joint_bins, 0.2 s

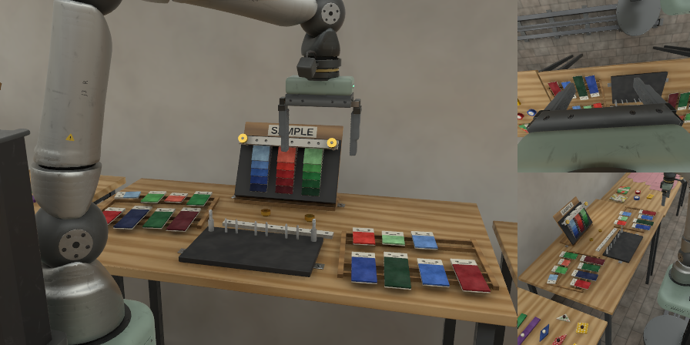R joints 46 4 -11 99 1 76 -57, 277 -355 316, 0 0 -100, 0 100 0, 110. Torso joints 511. Base. Camera -618 -498 533, 92 26 -28, 27 -96 -1

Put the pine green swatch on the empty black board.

128 128 128 128 128 128 129 255 128 128 97 128
